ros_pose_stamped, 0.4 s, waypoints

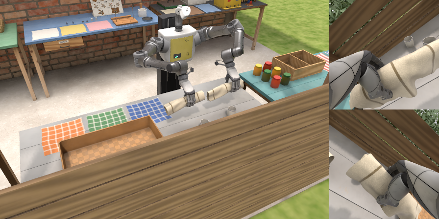R 794 -293 200, 0 0 -100, 100 1 0, 52, tips 13 15 134, 24 85 135, 6 81 141, -12 85 131. L 781 42 199, 0 0 -100, -100 -1 0, 54, tips 11 -5 134, 25 -76 136, 7 -76 136, -12 -77 132. Base. Camera 1936 -990 1188, -71 33 -62, 42 91 0
right_pose: {position: {x: 0.7938, y: -0.2929, z: 0.1997}, orientation: {x: 0.704, y: 0.710, z: -0.002, w: 0.000}}
right_gripper: {position: 0.0516}
right_thumb: {thumb_x: 0.0128, thumb_y: 0.0153, thumb_z: 0.1340}
right_index: {index_x: 0.0237, index_y: 0.0852, index_z: 0.1353}
right_middle: {middle_x: 0.0062, middle_y: 0.0810, middle_z: 0.1414}
right_ring: {ring_x: -0.0119, ring_y: 0.0848, ring_z: 0.1315}
left_pose: {position: {x: 0.7808, y: 0.0416, z: 0.1985}, orientation: {x: -0.709, y: 0.705, z: 0.002, w: 0.001}}
left_gripper: {position: 0.0542}
left_thumb: {thumb_x: 0.0112, thumb_y: -0.0054, thumb_z: 0.1336}
left_index: {index_x: 0.0252, index_y: -0.0761, index_z: 0.1362}
left_middle: {middle_x: 0.0069, middle_y: -0.0756, middle_z: 0.1364}
left_ring: {ring_x: -0.0115, ring_y: -0.0768, ring_z: 0.1320}
base: {forward: 0.0000, left: 0.0000, turn_left: 0.000}

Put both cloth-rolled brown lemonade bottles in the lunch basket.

right_pose: {position: {x: 0.7937, y: -0.2942, z: 0.2009}, orientation: {x: 0.704, y: 0.710, z: -0.002, w: 0.000}}
right_gripper: {position: 0.0370}
right_thumb: {thumb_x: 0.0179, thumb_y: 0.0576, thumb_z: 0.1219}
right_index: {index_x: 0.0240, index_y: 0.0750, index_z: 0.1340}
right_middle: {middle_x: 0.0055, middle_y: 0.0461, middle_z: 0.1292}
right_ring: {ring_x: -0.0115, ring_y: 0.0802, ring_z: 0.1311}
left_pose: {position: {x: 0.7805, y: 0.0402, z: 0.2001}, orientation: {x: -0.709, y: 0.705, z: 0.003, w: 0.001}}
left_gripper: {position: 0.0397}
left_thumb: {thumb_x: 0.0152, thumb_y: -0.0474, thumb_z: 0.1266}
left_index: {index_x: 0.0225, index_y: -0.0527, index_z: 0.1288}
left_middle: {middle_x: 0.0063, middle_y: -0.0605, middle_z: 0.1312}
left_ring: {ring_x: -0.0115, ring_y: -0.0700, ring_z: 0.1297}
base: {forward: 0.0014, left: -0.0094, turn_left: 0.000}
